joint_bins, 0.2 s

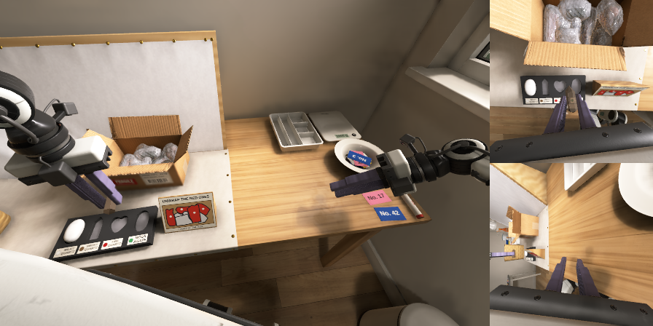R joints 76 50 -93 75 -43 66 0, 501 -162 86, -9 76 -64, 8 -64 -77, 26. L joints 85 99 -81 134 -86 92 69, 279 391 149, 0 -1 -100, 54 -84 1, 24. Torso joints 303. Base. Head 15 48. Camera 146 20 529, 65 17 -74, 26 -97 0

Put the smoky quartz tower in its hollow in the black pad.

127 128 128 128 128 128 127 51 129 157 102 120 113 110 77 40 129 128 128 128 128 128
